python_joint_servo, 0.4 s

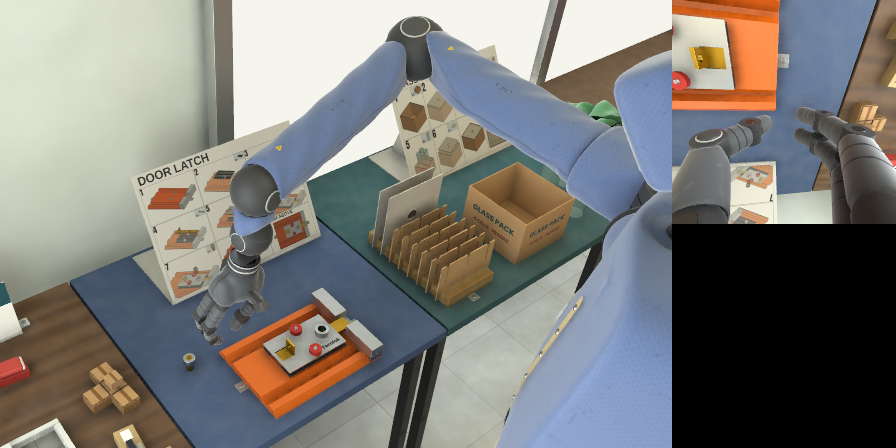R joints 97 20 -111 104 -66 -9 103, 754 24 115, 20 7 -98, 32 94 13, 30, tips 0 -27 177, 15 26 178, -15 25 178. Torso joints 802. Base. Camera 74 861 1283, 37 -68 -64, -85 -52 7
arm.servo_j([1.691, 0.345, -1.930, 1.822, -1.150, -0.160, 1.793])
arm.gripper.move(0.030)
arm.move_thumb(0.000, -0.027, 0.177)
arm.move_index(0.015, 0.026, 0.178)
arm.move_middle(-0.015, 0.025, 0.178)
torso.move(0.802)
base.move(0.000, 0.000, 0.000)

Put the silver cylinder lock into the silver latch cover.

arm.servo_j([1.654, 0.182, -1.944, 1.491, -1.214, 0.085, 1.650])
torso.move(0.807)
base.move(0.000, 0.000, -0.001)
